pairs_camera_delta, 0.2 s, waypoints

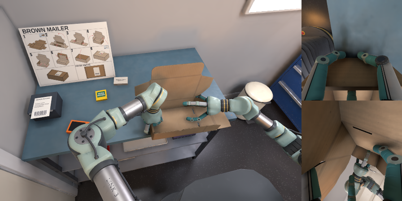R 185 28 829, -93 3 35, -22 75 -62, 119, tips 0 -68 147, 57 34 147, -59 34 147. L -7 119 814, -9 59 81, -66 -64 39, 33, tips 0 25 147, 23 -13 147, -19 -11 144. Base. Camera 1544, 4 -59 -81

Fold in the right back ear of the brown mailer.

R: position x=-1 y=+1 z=+1 grip=+3 thumb thumb_x=+0 thumb_y=+0 thumb_z=+0 index index_x=+5 index_y=+1 index_z=-1 middle middle_x=+0 middle_y=+0 middle_z=+0 | L: position x=-2 y=+6 z=+6 rotation rx=-0.5 ry=-0.9 rz=+0.6 grip=-12 thumb thumb_x=+0 thumb_y=-5 thumb_z=+0 index index_x=-10 index_y=+6 index_z=+0 middle middle_x=+5 middle_y=+3 middle_z=+3 | base forward=+0 left=+0 turn_left=+0.0
